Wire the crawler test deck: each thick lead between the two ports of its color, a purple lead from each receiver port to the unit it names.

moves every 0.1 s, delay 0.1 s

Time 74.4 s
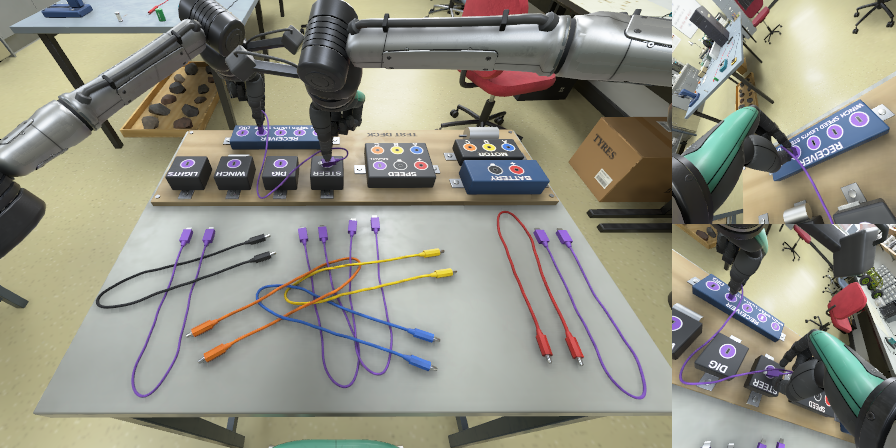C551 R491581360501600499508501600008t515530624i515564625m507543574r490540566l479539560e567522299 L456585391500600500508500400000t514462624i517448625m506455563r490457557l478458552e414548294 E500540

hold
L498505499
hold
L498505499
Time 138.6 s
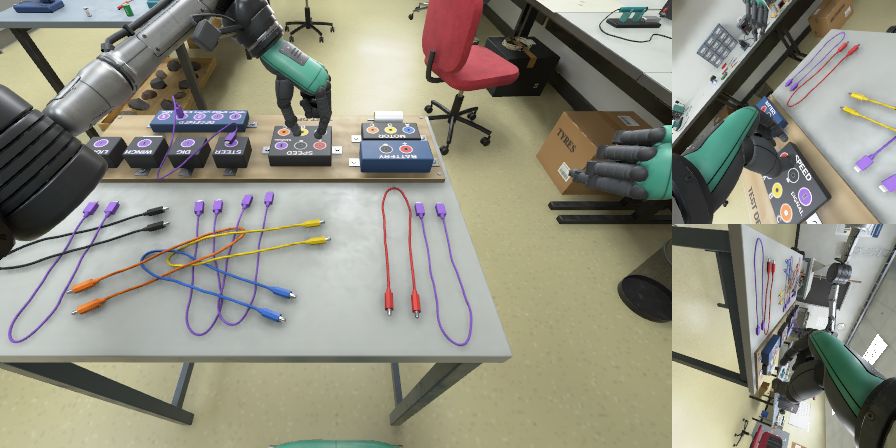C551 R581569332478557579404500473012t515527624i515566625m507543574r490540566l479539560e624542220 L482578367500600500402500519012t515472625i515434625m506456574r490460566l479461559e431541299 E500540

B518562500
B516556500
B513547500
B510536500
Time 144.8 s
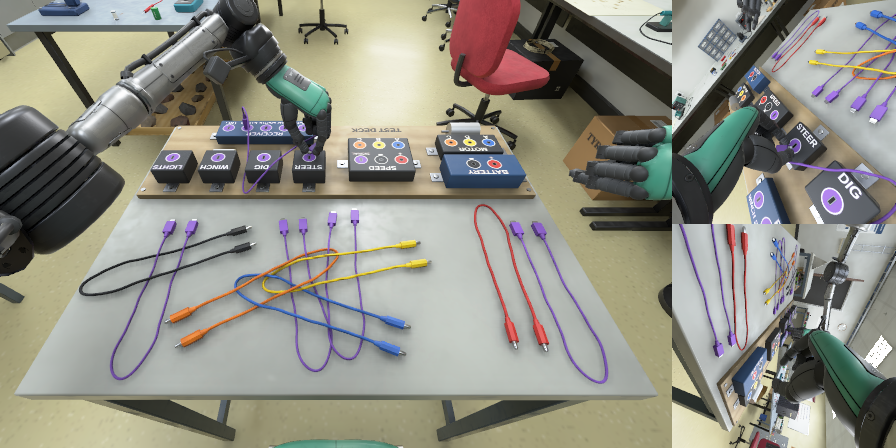C551 R581569332478557579404500473012t515527624i515566625m507543574r490540566l479539560e624542220 L483588368501600500402501519000t515463624i516441626m506456568r491460560l479460554e432545299 E500540

hold
Lm500500497l500499498
Lm500500497r499499498
L498504500
L498502499
L497501497m500499499r500498499l500499499
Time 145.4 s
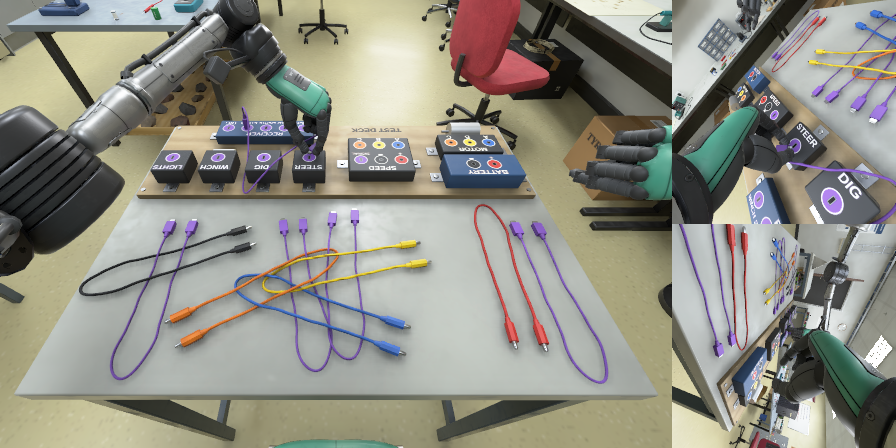C551 R581569332478557579404500473012t515527624i515566625m507543574r490540566l479539560e624542220 L482588368501600500402501519000t515463624i516441626m507456564r490459557l478459552e432545299 E500540

L497500495
L498499493t500496499i501505499
L499498492t500495499
L499499492t500501502i500500502m500502511r500503510l501503509
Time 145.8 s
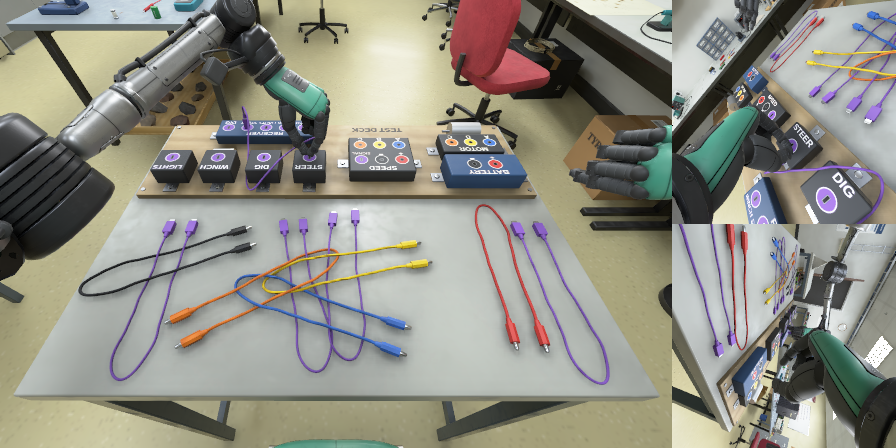C551 R581569332478557579404500473012t515527624i515566625m507543574r490540566l479539560e624542220 L482588366500600500402500519000t516459623i517448624m507455563r490457556l478458551e429547298 E500540

L499500495t500499501i500501501
Lt500498501i500502500
Lt500497499i500505498
Lt500494498i501508498m500500499r500499499l500499499
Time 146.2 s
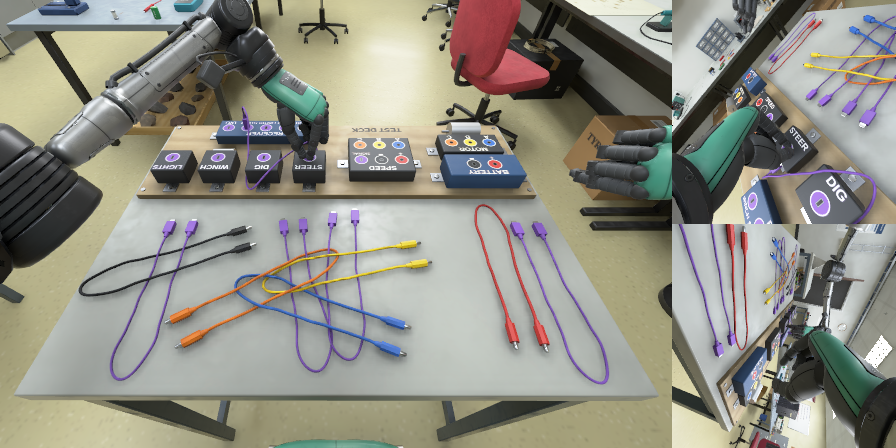C551 R581569332478557579404500473012t515527624i515566625m507543574r490540566l479539560e624542220 L481588364500600500402500519000t515460625i517447626m507457573r490460565l479461559e426548297 E500540

L500500499t501489496i502512496m500500497r500500497l501500497
L500499497r500500497l501500497
L500499497500500499500m500500497r500500497l501500497
L500500497m500500497r500500497l501500497
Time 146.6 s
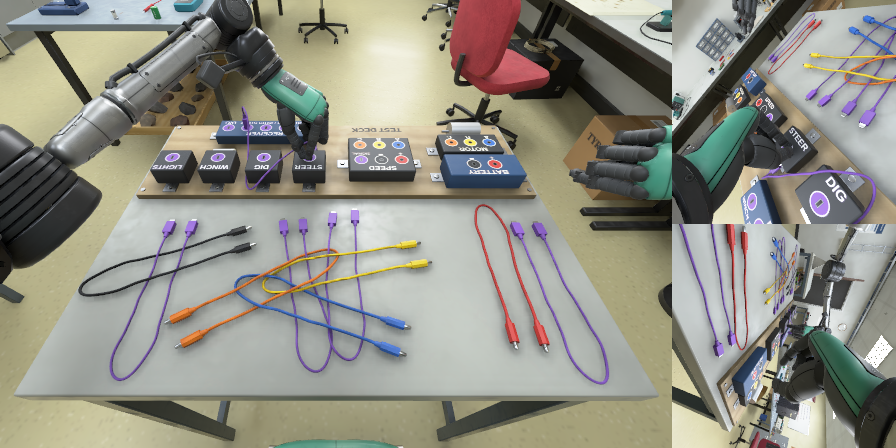C551 R581569332478557579404500473012t515527624i515566625m507543574r490540566l479539560e624542220 L481588364500600500402500519000t515459624i517449625m507457571r490460563l479461557e426548297 E500540

Lm500500497r500500497
Lm500500497r500500497l500500498
Lt501494498i501505498m500500497r500499497l500500498
Lt500496499i501503499m500499498r500499499l500499499
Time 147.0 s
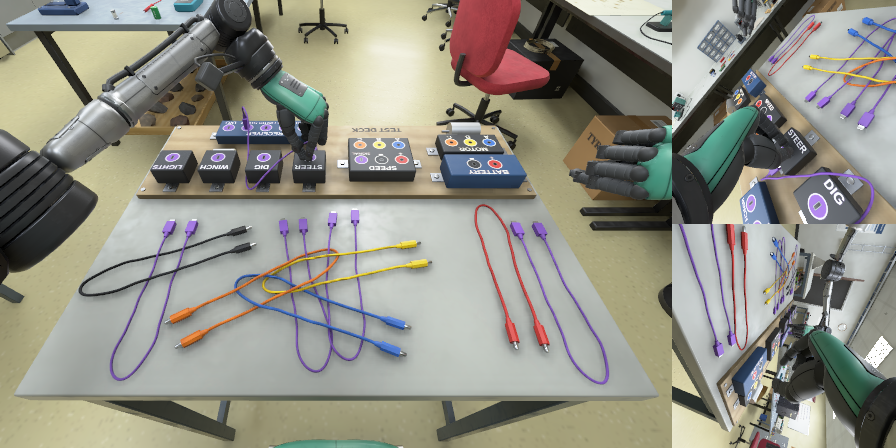C551 R581569332478557579404500473012t515527624i515566625m507543574r490540566l479539560e624542220 L482588363501600500402501519000t515460624i517450625m507457568r490460560l480461554e425549297 E500540

Lm500499500r499498500l500498500
Lt500496498m500500501r499499501l500499501
Lm500500502r500499501
Lr500500501l500500501
Lr500500501l500500501
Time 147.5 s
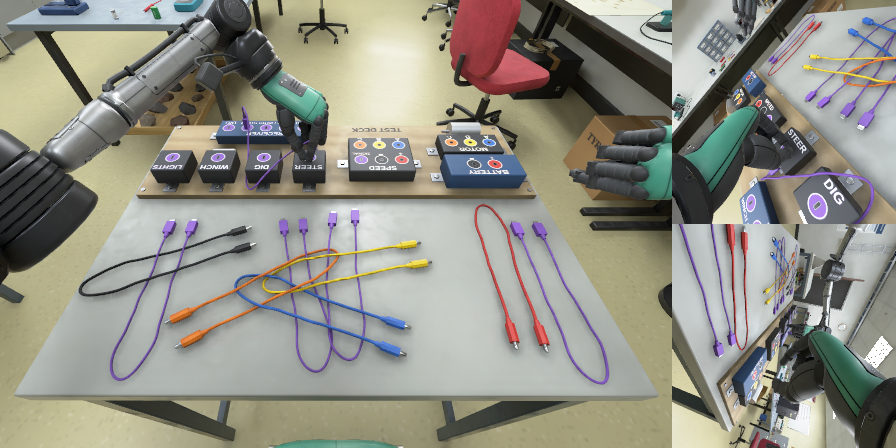C551 R581569332478557579404500473012t515527624i515566625m507543574r490540566l479539560e624542220 L482588363501600500402501519000t515460624i517448626m507456567r490458559l479460554e425549297 E500540

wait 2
L500494501503500500500t500497499i500503499
L499489502506501499500t500501500i500499500m500500502r500500502l500500501
L497489507511502498500t500507500i499491500m500501505l501502503
L496494511514503496500t500510500i498488500m500500506
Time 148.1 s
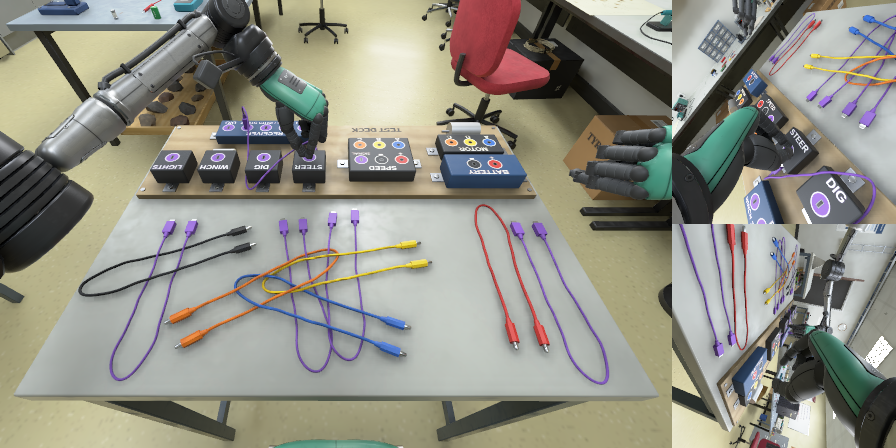C551 R581569332478557579404500473012t515527624i515566625m507543574r490540566l479539560e624542220 L481586364501600504402501520000t515460624i517448626m507456568r490459560l478460555e423549296 E500540

L495499515516503496500r500500502l501501503
L495502515517502496500r500500502l500500502
L495503516518502496500t500501500r500500502
L495503515517503496500r500500502
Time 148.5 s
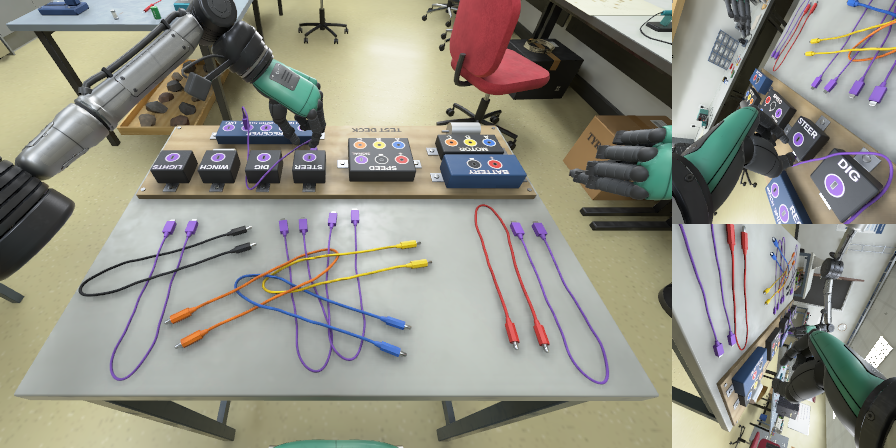C551 R581569332478557579404500473012t515527624i515566625m507543574r490540566l479539560e624542220 L480585370506597524403501523008t515470624i515437626m507456574r490459563l479461559e418551295 E500540

L495501515512502497500
L496502512507501498500r500501501
L498501508r500501501
hold
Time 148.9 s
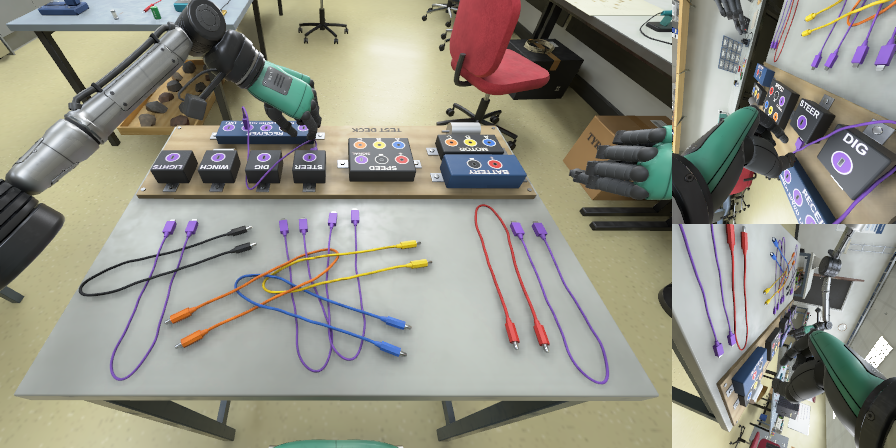C551 R581569332478557579404500473012t515527624i515566625m507543574r490540566l479539560e624542220 L478585376511591540403500526008t515470624i515437626m507456574r490459565l479461559e416554293 E500540

hold
hold
hold
L500504501
L501508501
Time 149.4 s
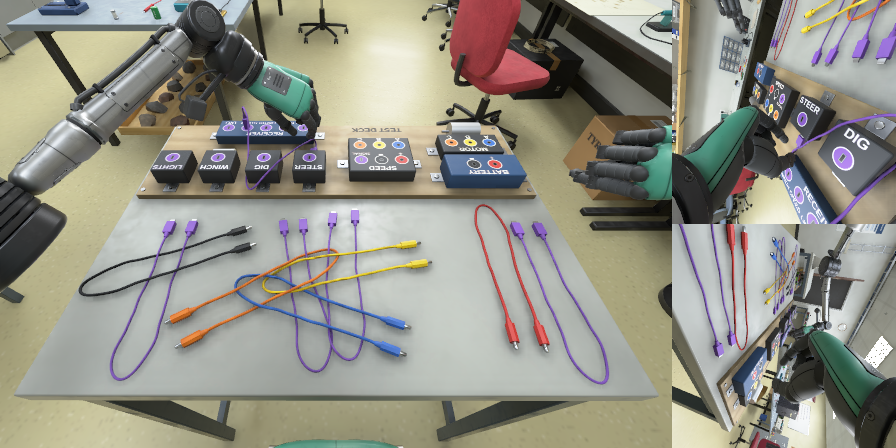C551 R581569332478557579404500473012t515527624i515566625m507543574r490540566l479539560e624542220 L478586377511591541403500526008t515470624i515437626m507456574r490460566l479461559e416554293 E500540

L502512501
L501512501
L500511500
L500508500
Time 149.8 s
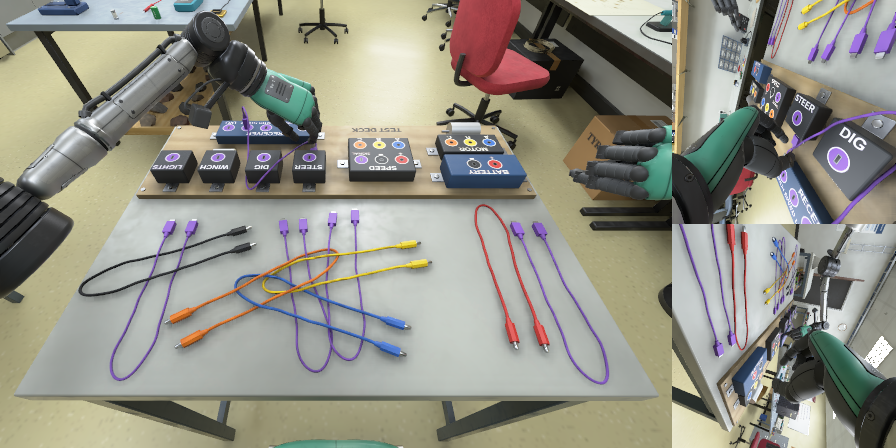C551 R581569332478557579404500473012t515527624i515566625m507543574r490540566l479539560e624542220 L478590378511591541403500526008t515470624i515437626m507456574r490460566l479461559e417555293 E500540

L500504500
hold
hold
Lt500498500i500503500
Lt500496500i500505500
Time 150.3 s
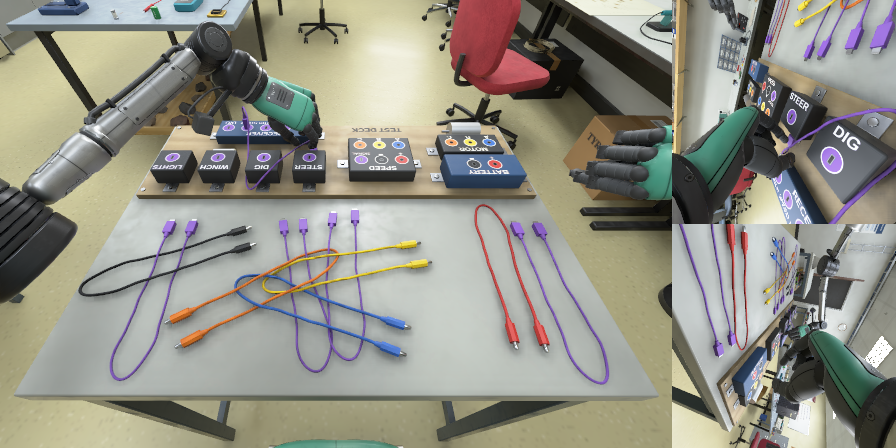C551 R581569332478557579404500473012t515527624i515566625m507543574r490540566l479539560e624542220 L478592378511591541403500526008t515470624i515437626m507456574r490460566l479461559e417556293 E500540

hold
Lt500497500i501505500
Lt500497500i501505500
Lt500497500i501505500
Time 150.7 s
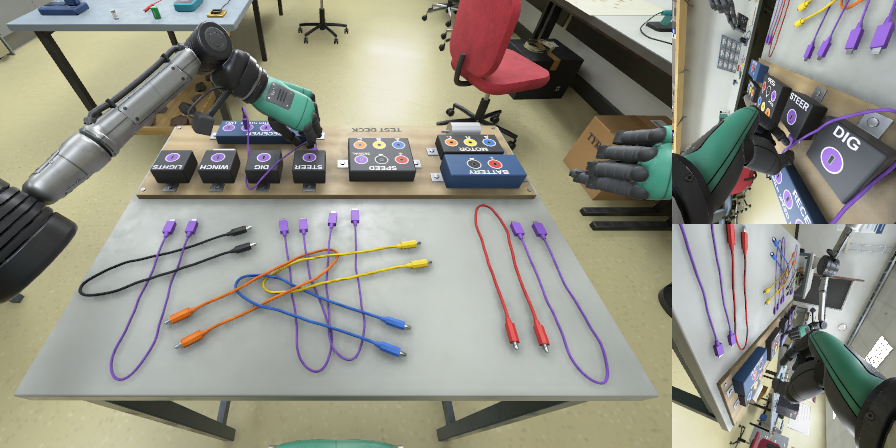C551 R581569332478557579404500473012t515527624i515566625m507543574r490540566l479539560e624542220 L478592378511591541403500526001t515466624i516442626m507456574r490460566l479461559e417556293 E500540

Lt500497500i501506499
Lt500497500
Lt500496500i500505499
hold
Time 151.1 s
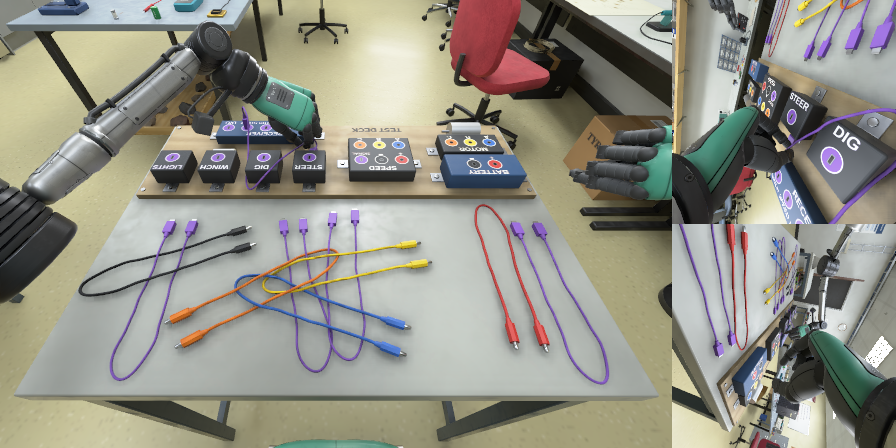C551 R581569332478557579404500473012t515527624i515566625m507543574r490540566l479539560e624542220 L478592378511591541403500526000t515463624i517447626m507456574r490460566l479461559e417556293 E500540

Lt500495500i501505499
Lt500494500i501505499
Lt500493500
Lt500495499i500504499
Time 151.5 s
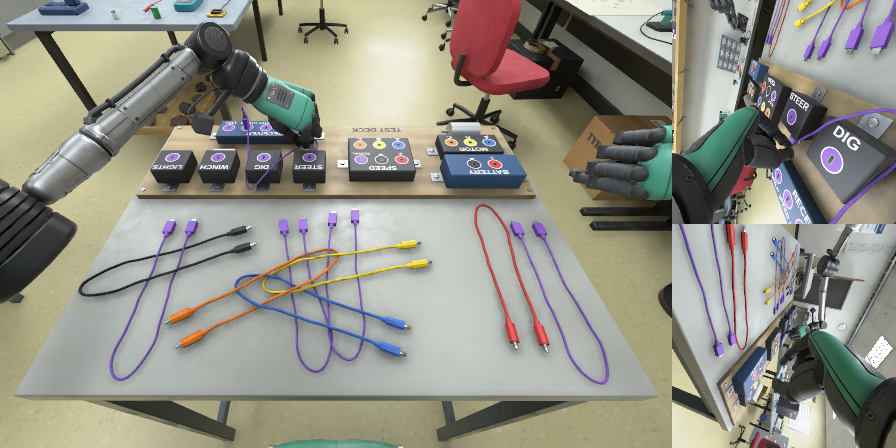C551 R581569332478557579404500473012t515527624i515566625m507543574r490540566l479539560e624542220 L478592378511591541403500526000t515461625i517447626m507456574r490460566l479461559e417556293 E500540

Lt501491496i502511496m500501499r500500499l500500499
Lt502486494i503517494m500500497r500500497l501500497
Lt502483493i503517493
Lt501481493i502515493m500500497r500500497l501499497
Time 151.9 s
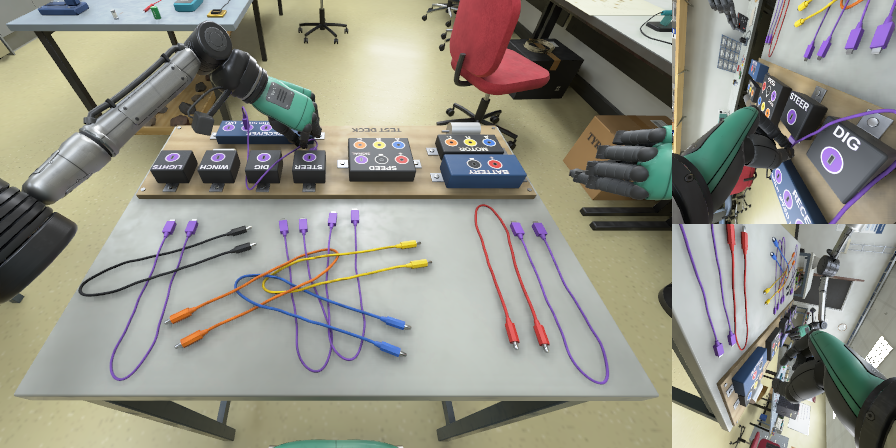C551 R581569332478557579404500473012t515527624i515566625m507543574r490540566l479539560e624542220 L478592378511591541403500526000t516461625i518451625m507456573r490460565l479461558e417556293 E500540

Lm500500497r500500497l501499497
Lt501482494m500500497
Lm500500497r500500497l500500498
L501497500i503517493m500500497l500500498
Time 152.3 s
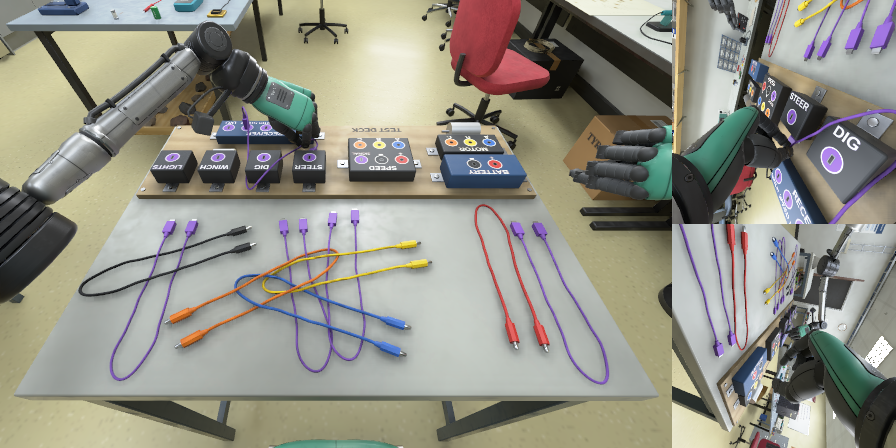C551 R581569332478557579404500473012t515527624i515566625m507543574r490540566l479539560e624542220 L478592378511591541403500526000t515459625i517449625m507456569r490460561l479460554e417556293 E500540

L502490501m500500497r500499497
L503483502m500500497l500499498
L503478503m500500497
L503477502m500499498r499499498e502485505
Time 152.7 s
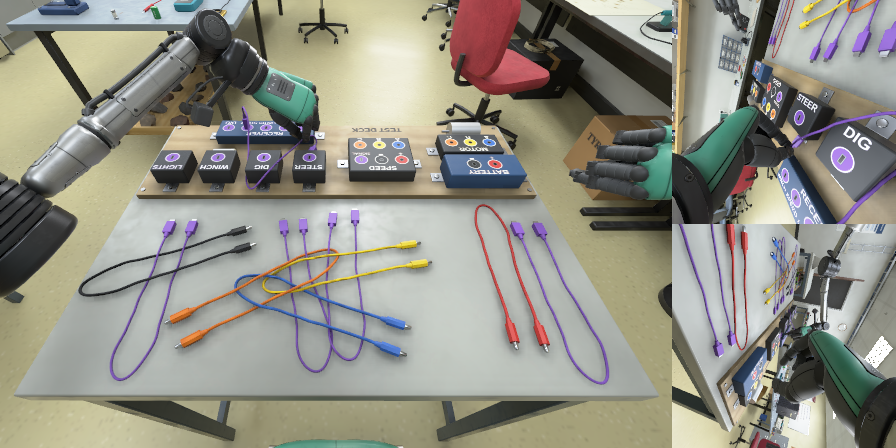C551 R581569332478557579404500473012t515527624i515566625m507543574r490540566l479539560e624542220 L479587378511590541403500526000t516459625i518449625m507456565r490459558l479460552e418555293 E500540

L502476501m500499498l500499499
L501476500r500499499
L501477500r500498499
L502476500
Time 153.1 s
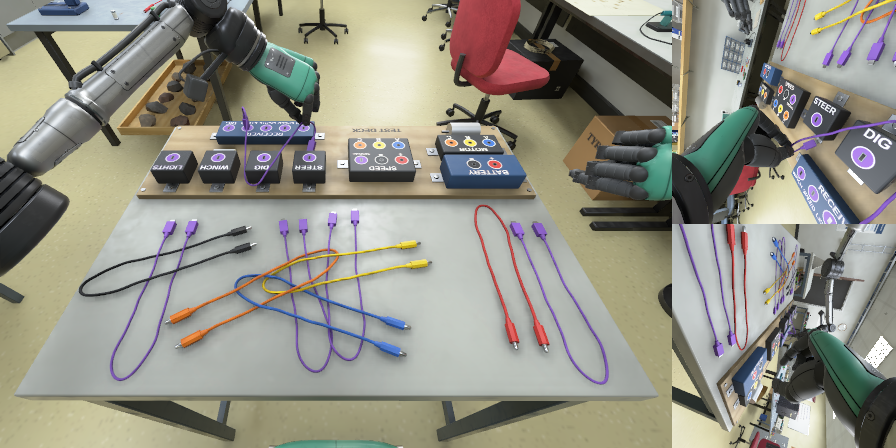C551 R581569332478557579404500473012t515527624i515566625m507543574r490540566l479539560e624542220 L480579379511591541403500526000t516459625i518449625m507455563r490458556l478459551e419550295 E500540

L502476500
L502476499
L501476499
L501477500
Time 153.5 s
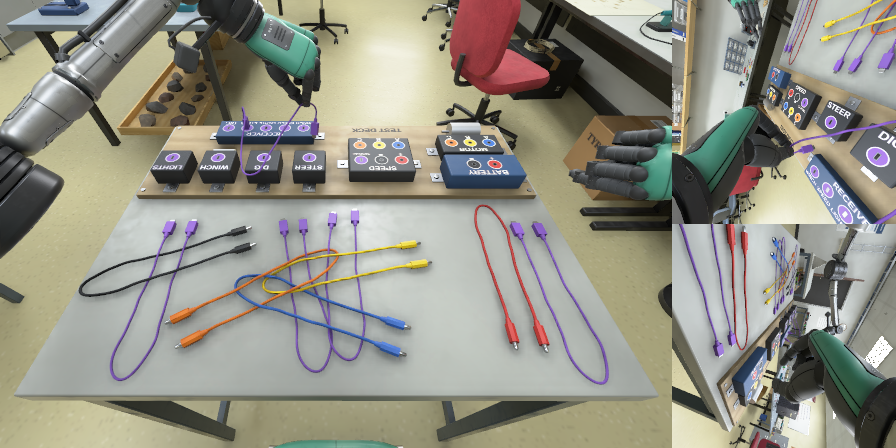C551 R581569332478557579404500473012t515527624i515566625m507543574r490540566l479539560e624542220 L481569379511591541403500526000t516459625i518450625m507455562r490457556l478459551e420545296 E500540

L501481500
L500487500500500501500
L500493500
hold
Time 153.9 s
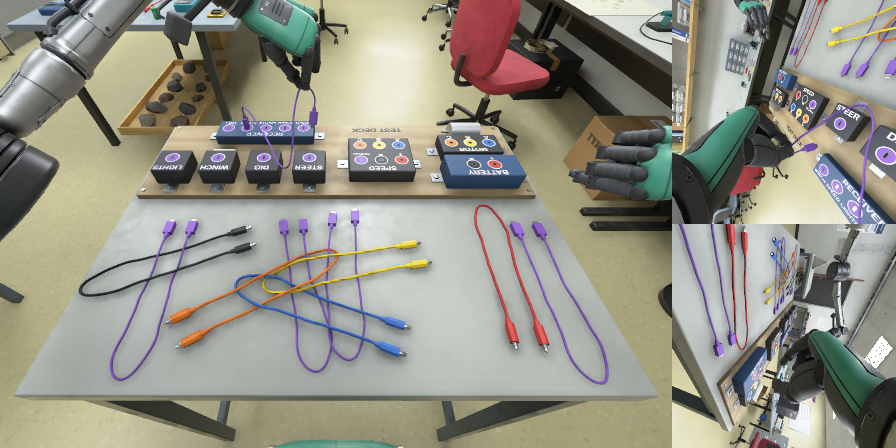C551 R581569332478557579404500473012t515527624i515566625m507543574r490540566l479539560e624542220 L481562379511591541403500526000t516459625i518450625m507455562r490457556l478459551e421542297 E500540

hold
hold
hold
hold
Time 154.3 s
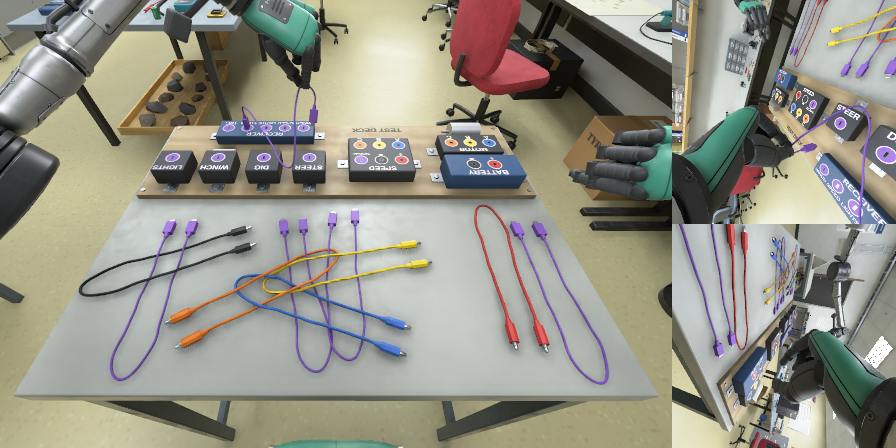C551 R581569332478557579404500473012t515527624i515566625m507543574r490540566l479539560e624542220 L481562379510591541403499526000t516459625i518450625m507455562r490457556l478459551e421541297 E500540

hold
hold
hold
hold
